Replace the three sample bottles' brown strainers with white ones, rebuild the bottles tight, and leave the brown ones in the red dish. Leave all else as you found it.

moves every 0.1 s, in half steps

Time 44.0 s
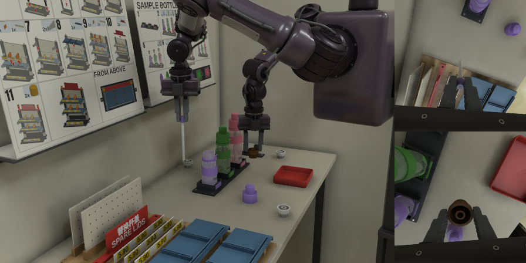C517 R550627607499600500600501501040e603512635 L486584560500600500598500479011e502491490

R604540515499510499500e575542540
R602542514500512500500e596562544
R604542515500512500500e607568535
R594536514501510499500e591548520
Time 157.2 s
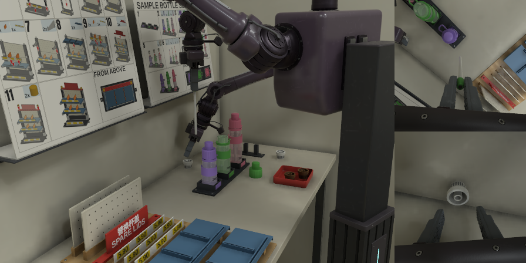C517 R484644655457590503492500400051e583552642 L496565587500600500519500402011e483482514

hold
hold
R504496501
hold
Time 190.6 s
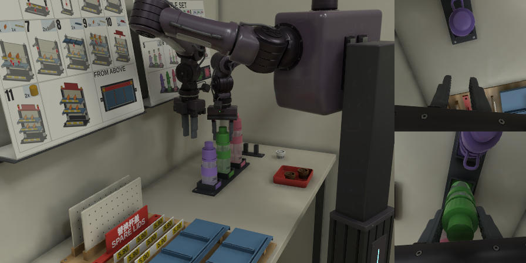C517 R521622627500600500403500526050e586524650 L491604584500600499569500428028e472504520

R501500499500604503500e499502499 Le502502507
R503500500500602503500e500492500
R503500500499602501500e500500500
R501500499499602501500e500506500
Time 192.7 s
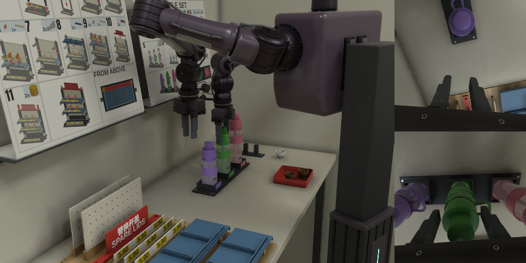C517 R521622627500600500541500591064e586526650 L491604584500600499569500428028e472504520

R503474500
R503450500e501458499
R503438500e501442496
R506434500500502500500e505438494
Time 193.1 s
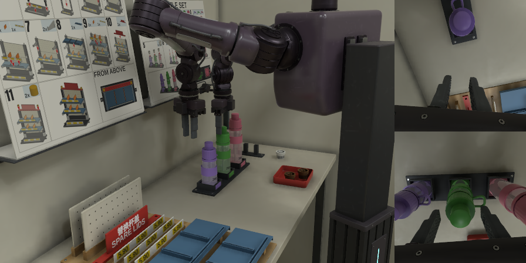C517 R521611627500600500542500591064e587518650 L491604584500600499569500428028e472504520

R509432508500510500500e510444495
R513434524500520500500e521456504
R525450549500528500500e534460510
R539468572500530500500e546470518
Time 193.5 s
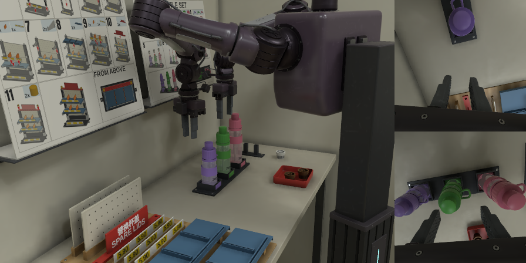C517 R524599635500600501556500583064e592507651 L491604584500600499569500428028e472504520

R549480585499528501500e554482524
R552488582499528501500
R544496569500522500500
R531502551501516499500
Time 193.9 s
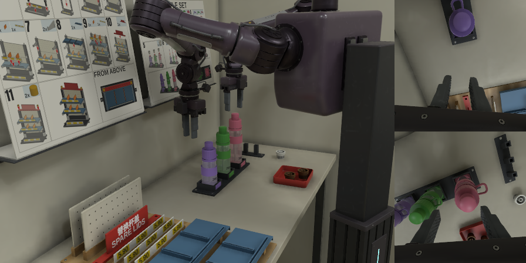C517 R534597652499600500570501571064e605505657 L491604584500600499569500428028e472504520

R516502526
R504500507500502500500
hold
hold
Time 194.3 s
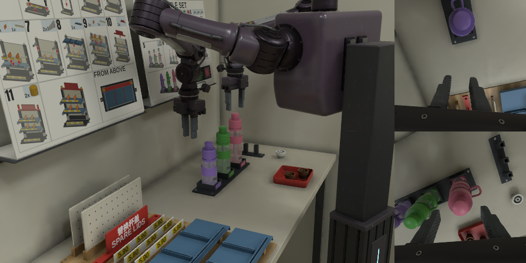C517 R535598654499600500572500569064e606506657 L491604584500600499569500428028e472504519

R503522497
R504548496
R504562498
R503564500e484530502
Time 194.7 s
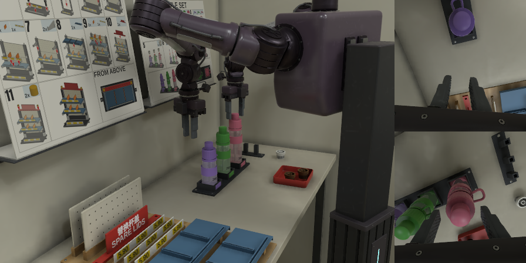C517 R535608654499600500572501569064e605510658 L491604584500600499569500428028e472504520

R503554497e480524498
R503536497
R504516498
hold
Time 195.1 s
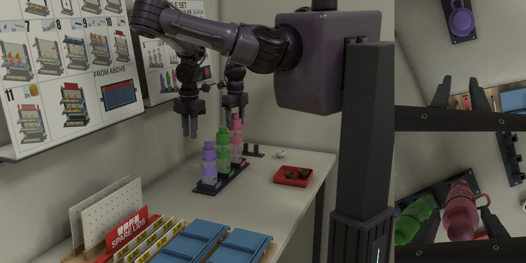C517 R535615654499600500572500569064e603514658 L491604584500600499569500428028e472504520

R503498500
hold
R503498500500500500460
R503498500500500500460
R501498499500500500460
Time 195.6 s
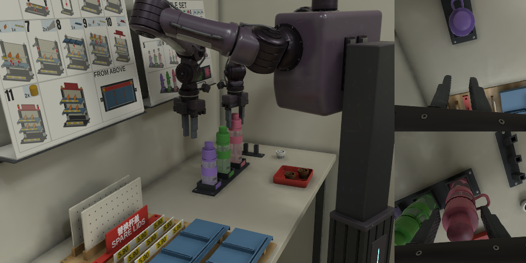C517 R535615654499600500572500569064e603514658 L491604584500600499569500428028e472504520

hold
R504500498500500500460
R504500498500500500490
R504500498500492500490
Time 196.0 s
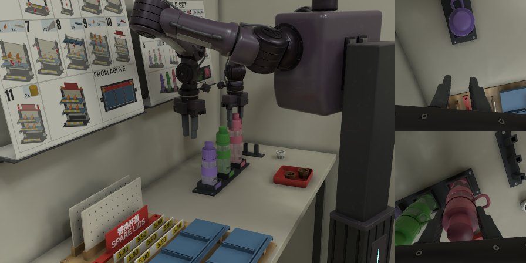C517 R535615654499600500571500570050e603514658 L491604584500600499569500428028e472504520

R504500498500454500490
R504498498500414500500
R503498497501394499500e483472486
R503498497503392500500
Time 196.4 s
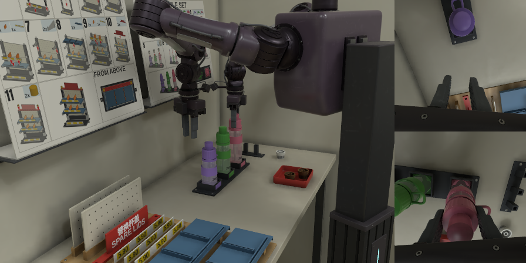C517 R535615654500600500516500599050e602510657 L491604584500600499569500428028e472504520

R504498498501392501500
R503498500500392500500e488490492
R503498500501392499500e493498496
R503498500501394501500e496502499
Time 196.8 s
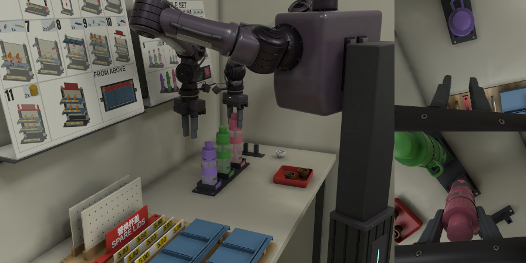C517 R535615654500600500439500579050e600507655 L491604584500600499569500428028e472504520

R503498500501394501500e497504500
R503498500501392501500e497506500
R503498500501392501500
R500498500501392501500e496502499
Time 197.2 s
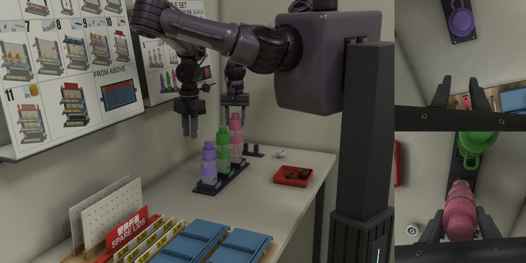C517 R535615654500600500400500510050e600506655 L491604584500600499569500428028e472505520

R500498500501392501500e499506501
R501498499500392503500e497504500
R501498499500392503500e501502501
R501498499500392503500e500500500
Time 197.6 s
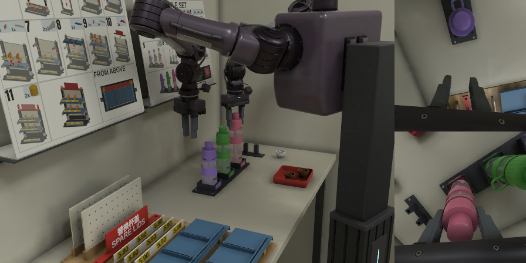C517 R535615654501600500425501434050e600507655 L491604584500600499569500428028e472504520

R501498499500392503500e501502501
R501498499500392503500e501502501
R501498499499392501500e500502500
R501498499499392501500e497504500
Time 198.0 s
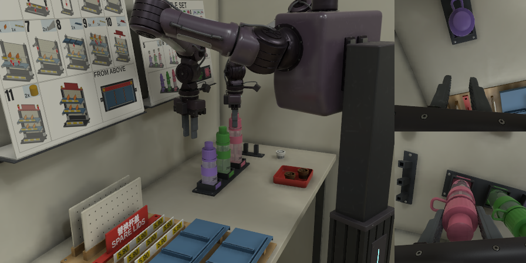C517 R535614654500600500487501401050e600506655 L491604584500600499569500428028e472505520

R501498499499392501500e499504501
R503498497499392501500e499504501
R503498497499392501500e499506501
R503498497500394500500e500502500
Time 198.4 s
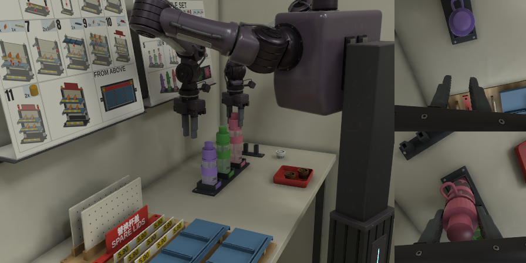C517 R535614654500600501571501430050e600506655 L491604584500600499569500428028e472504520

R503498497500392500500e496504499
R501498499500392500500
R501498499500392500500
R504498498500400500500
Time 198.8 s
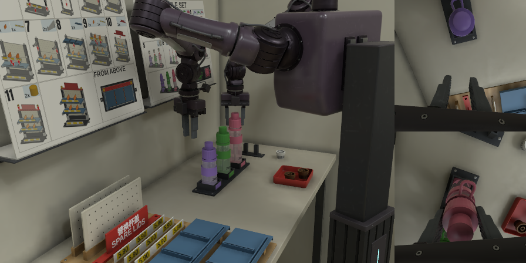C517 R535614654500600501600500503050e599504654 L491604584500600499569500428028e472504520

R504498498500438500500
R503498500500478500500
hold
hold
R504498498500500500511
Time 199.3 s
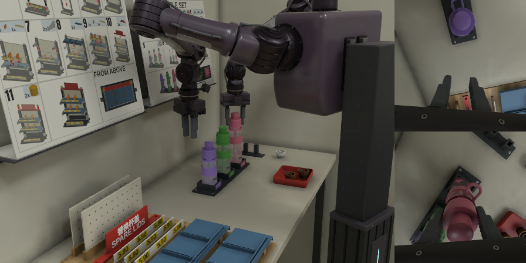C517 R535614654500600500598500522050e598502653 L491604584500600499569500428028e472504520

hold
hold
hold
R503498500500508500500
